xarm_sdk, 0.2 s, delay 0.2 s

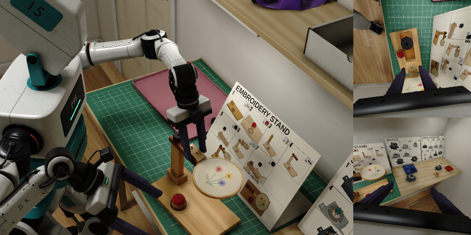R 461 -383 345, 76 7 -64, 9 -100 0, 128. L 524 -35 224, 16 -17 -97, 73 69 0, 45. Base. Camera 621 -1086 1275, -11 75 -65, 99 14 0
right.set_servo_cartesian([461.3, -382.9, 344.6, 179.9, -49.9, 5.1])
right.set_gripper_position(850)
left.set_servo_cartesian([523.8, -35.2, 223.6, -180.0, 13.9, 133.5])
left.set_gripper_position(302)
base.move(0.0, 0.0, 0.0)

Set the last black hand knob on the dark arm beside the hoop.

right.set_servo_cartesian([461.4, -383.0, 344.4, 179.9, -49.9, 5.1])
left.set_servo_cartesian([523.6, -27.9, 261.6, -176.3, 21.9, 136.8])
